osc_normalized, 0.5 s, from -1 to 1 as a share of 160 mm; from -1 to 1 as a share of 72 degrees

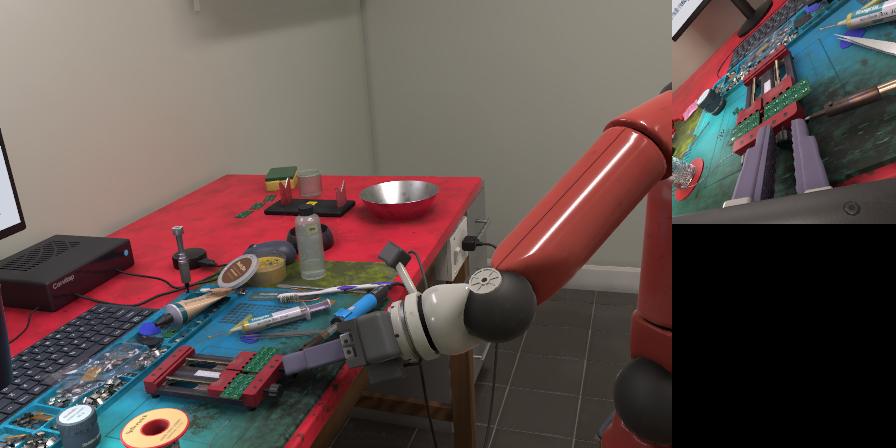R 432 290 25, 93 20 -31, 4 -89 -45, 15. Camera 101 863 402, 40 -86 -32, -91 -39 -10

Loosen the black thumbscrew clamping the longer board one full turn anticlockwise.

[0.000, 0.053, 0.001, -0.649, -0.032, -0.001, 0.86]
